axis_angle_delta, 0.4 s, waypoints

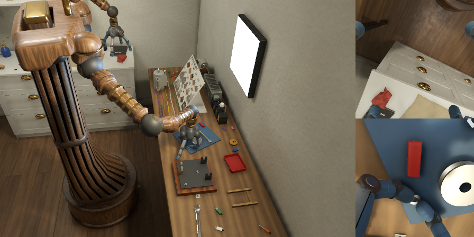R 590 -387 832, -2 -2 -100, 66 -75 0, 11, tips 0 -15 164, 137 0 164, 0 16 164, -147 0 156. L 329 530 1126, 0 0 -100, -49 -87 0, 195, tips 0 110 179, 110 0 179, 0 -110 179, -110 0 179. Base. Camera 47 -1587 2166, 27 72 -64, 94 -34 2

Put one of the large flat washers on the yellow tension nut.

right position: 0.0 0.0 0.2; rotation: 0.72 -0.69 0.05 2.8; gripper: 0.0; thumb: 0.0 0.4 -0.3; index: -0.8 0.0 0.5; middle: 0.0 -0.6 -0.5; ring: 1.2 0.0 1.0
left position: 0.0 -0.1 0.0; rotation: 0.92 -0.40 -0.05 0.1
base: 0.0 0.0 0.0
